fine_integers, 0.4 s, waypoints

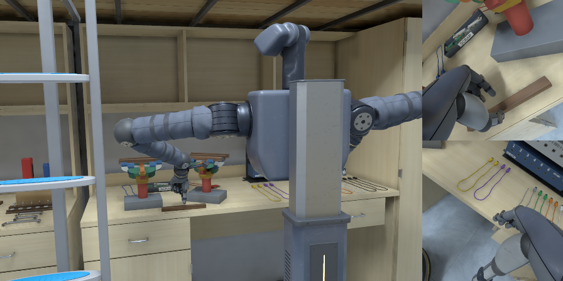R 383 -326 157, -18 20 -96, 96 26 -12, 96, tips 15 -12 123, 21 106 124, 4 106 125, -13 107 122, -28 104 102. L 495 328 46, 0 0 -100, -100 -7 0, 16, tips 15 -25 125, 15 -69 125, 7 -43 74, -10 -40 66, -22 -39 59. Base. Camera -998 427 478, 98 -15 -11, -15 -99 -2
38320,-32565,15702,-17577,-22686,-758,9600,1494,-1207,12305,2112,10567,12423,395,10634,12532,-1254,10670,12162,-2816,10437,10222,49535,32798,4629,22958,-21433,3,1603,1517,-2525,12456,1525,-6918,12545,671,-4339,7396,-1013,-4028,6593,-2177,-3930,5917,0,0,0

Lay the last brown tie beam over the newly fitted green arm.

38338,-32569,15686,-17574,-22683,-761,9600,1492,-1200,12307,2112,10562,12425,393,10631,12533,-1256,10666,12164,-2816,10434,10224,49459,32772,3619,22931,-21455,-27,1629,1528,-2507,12458,1523,-6918,12565,665,-4329,7394,-1019,-4029,6577,-2153,-3932,5919,4,0,-1
